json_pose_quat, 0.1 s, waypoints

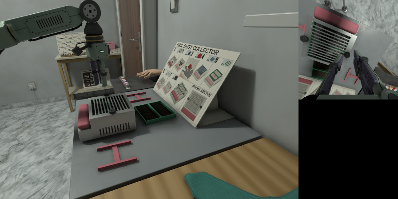R 571 305 156, 0 1 -100, -21 98 1, 31. Base. Camera 430 -333 362, 44 79 -43, 86 -50 -3
{"arm": {"position": [0.571, 0.305, 0.156], "rotation": [0.002, -0.105, 0.994, 0.003], "gripper": 0.031}, "base": [0.000, 0.000, 0.000]}

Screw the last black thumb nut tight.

{"arm": {"position": [0.540, 0.311, 0.207], "rotation": [-0.002, -0.106, 0.994, 0.001], "gripper": 0.071}}
